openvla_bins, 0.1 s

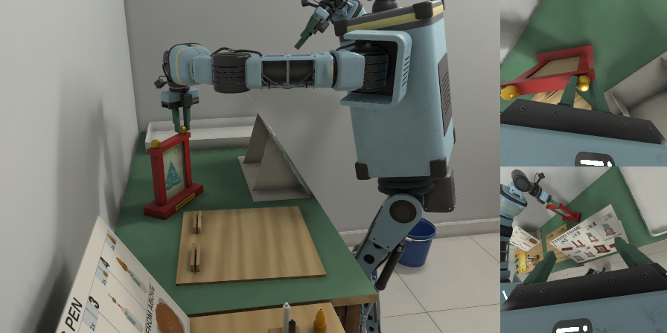R 188 -466 1629, -62 78 -9, -7 6 100, 110. L -217 -125 1409, 1 93 38, 73 -27 62, 25. Base. Camera 652, -1 -93 -38

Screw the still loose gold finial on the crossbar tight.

128 128 128 128 128 128 255 128 129 129 128 128 128 0 128 128 128
